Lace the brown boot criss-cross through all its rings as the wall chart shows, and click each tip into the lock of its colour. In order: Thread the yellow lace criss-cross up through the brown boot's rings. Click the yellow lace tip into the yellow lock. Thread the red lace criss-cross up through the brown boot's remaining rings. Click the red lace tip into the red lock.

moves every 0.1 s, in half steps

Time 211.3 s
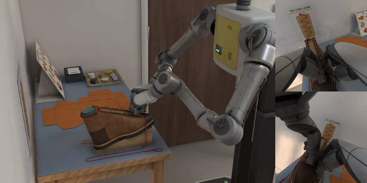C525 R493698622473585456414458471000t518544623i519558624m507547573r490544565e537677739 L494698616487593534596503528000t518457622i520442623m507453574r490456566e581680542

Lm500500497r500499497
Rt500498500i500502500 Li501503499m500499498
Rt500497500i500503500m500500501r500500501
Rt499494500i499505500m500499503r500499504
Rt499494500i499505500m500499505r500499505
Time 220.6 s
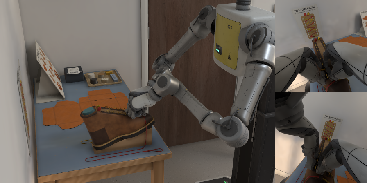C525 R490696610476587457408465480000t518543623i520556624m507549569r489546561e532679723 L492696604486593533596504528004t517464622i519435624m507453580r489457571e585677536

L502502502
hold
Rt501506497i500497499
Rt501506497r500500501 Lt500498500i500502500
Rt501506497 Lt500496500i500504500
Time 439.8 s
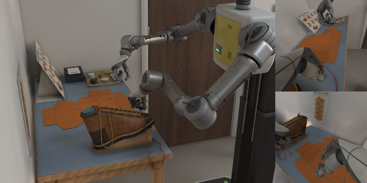C525 R475695705528590468415508448004t517536622i519565624m507547580r489544571e558649782 L498711650516598510584491446000t519455622i520445624m507451568r489454560e555665555

L493480520496534500500t501490496
L493484520496532500500t501490496
L493488520494530500500t501490496e458454519
L493488524494532500500t501490496
L493492522494532500500t501490496
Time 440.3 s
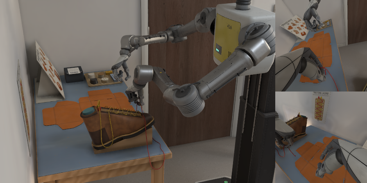C525 R475695705528590468415508448004t517536622i519565624m507547580r489544571e558649782 L495708656518598499564488424000t519455622i520445624m507451568r489454560e545654559

L493492522496530500500t501490496
L495492522496530500500t501490496
L495492522494532502500t501490496
L495492522494532502500t501490496
L495492520496530500500t501490496
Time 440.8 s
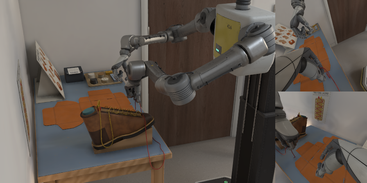C525 R475695705528590468415508448004t517536622i519565624m507547580r489544571e558649782 L493706662515598489540483410000t519455622i520445624m507451568r489454560e537645568

L495492520496528500500t501490496
L496492514496520500500t501490496
L500494510498514500500t501490496
L500496504t501490496
Lt501490496
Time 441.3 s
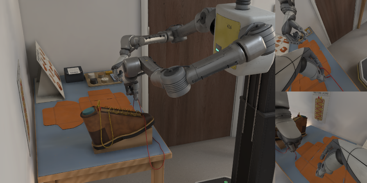C525 R475695706528590468415508448004t517536622i519565624m507547580r489544571e558649782 L491705665513598484524481405000t519455622i520445624m507451568r489454560e534641574

Lt501490496
Lt501490496
Lt501490496
Lt501490496
Lt501490496
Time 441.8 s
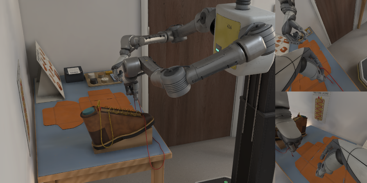C525 R475695705528590468415508448004t517536622i519565624m507547580r489544571e558649782 L491705665513598484524481405000t519455622i520445624m507451568r489454560e534641574

Lt501490496
Lt501490496
Lt501490496
Lt501490496
Lt501490496
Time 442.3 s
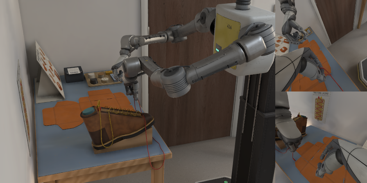C525 R475695705528590468415508448004t517536622i519565624m507547580r489544571e558649782 L491705665513598484524481405000t519455622i520445624m507451568r489454560e534641574

Lt501490496
Lt501490496
Lt501490496
Lt501490496
Lt501490496
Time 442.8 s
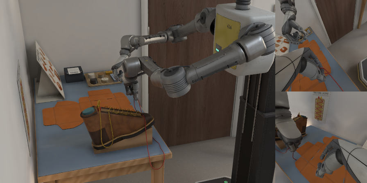C525 R475695705528590468415508448004t517536622i519565624m507547580r489544571e558649782 L491705665513598484524481405000t519455622i520445624m507451568r489454560e534641574

Lt501490496
Lt501490496
Lt501490496
Lt501490496
Lt501490496
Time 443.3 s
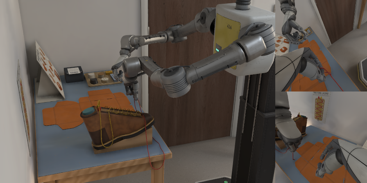C525 R475695705528590468415508448004t517536622i519565624m507547580r489544571e558649782 L491705665513598484524481405000t519455622i520445624m507451568r489454560e534641574

Lt501490496
Lt501490496
Lt501490496
Lt501490496
Lt501490496
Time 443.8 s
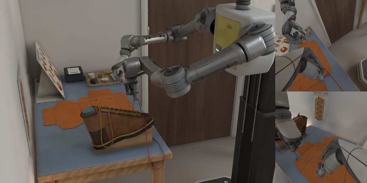C525 R475695705528590468415508448004t517536622i519565624m507547580r489544571e558649782 L491705665513598484524481405000t519455622i520445624m507451568r489454560e534641574

Lt501490496
Lt501490496
Lt501490496
Lt501490496
Lt501490496
Lt501490496
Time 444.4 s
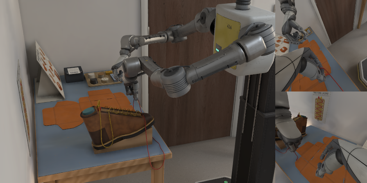C525 R475695705528590468415508448004t517536622i519565624m507547580r489544571e558649782 L491705665513598484524481405000t519455622i520445624m507451568r489454560e534641574

L500504496t501490496
L498512494t501490496
L496518494t501490496
L496518494t501490496
L500518490t501490496
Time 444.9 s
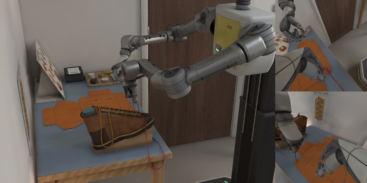C525 R475695705528590468415508448004t517536622i519565624m507547580r489544571e558649782 L490709664514598484524481405000t519455622i520445624m507451568r489454560e535643575

L506518482t501490496
L511518476t501490496
L515516474t501490496
L515516474t501490496
L515516474t501490496
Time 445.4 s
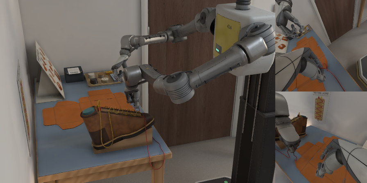C525 R475695705528590468415508448004t517536622i519565624m507547580r489544571e558649782 L492715658513598484524481405000t519455622i520445624m507451568r489454560e537646570

L515518474t501490496
L513516474t501490496
L513516474t501490496
L515518478t501490496
L513518478t501490496
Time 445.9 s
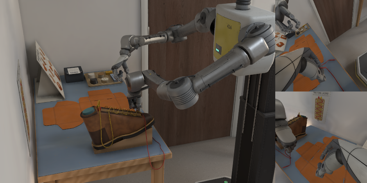C525 R475695705528590468415508448004t517536622i519565624m507547580r489544571e558649782 L495719653513598484524481405000t519455622i520445624m507451568r489454560e540649564

L511518480t501490496
L511518480t501490496
L514520482t501490496
L512520482t501490496
L512520482t501490496
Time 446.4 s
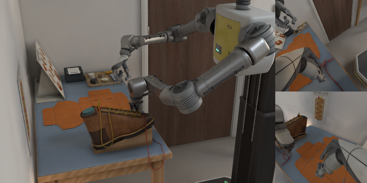C525 R475695705528590468415508448004t517536622i519565624m507547580r489544571e558649782 L498725647513598484524481405000t519455622i520445624m507451568r489454560e543652560

L512518482t501490496e504502492
L512518482t501490496
L510518482t501490496
L510518484t501490496
L508512490t501490496
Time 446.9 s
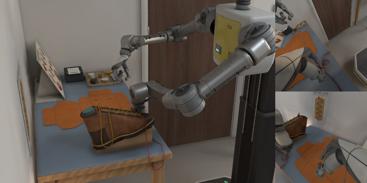C525 R475695705528590468415508448004t517536622i519565624m507547580r489544571e558649782 L500730643513598484524481405000t519455622i520445624m507451568r489454560e545654557

Lt501490496
Lt501490496
Lt501490496
Lt501490496
Lt501490496
Lt501490496
L504496498t501490496
L506490498t501490496
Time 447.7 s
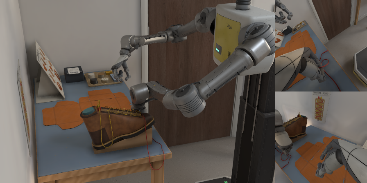C525 R475695705528590468415508448004t517536622i519565624m507547580r489544571e558649782 L500730643513598484524481405000t519455622i520445624m507451568r489454560e546654557

L506486498t501490496
L508484496t501490496
L508482496t501490496
L508482496t501490496
L508484498t501490496
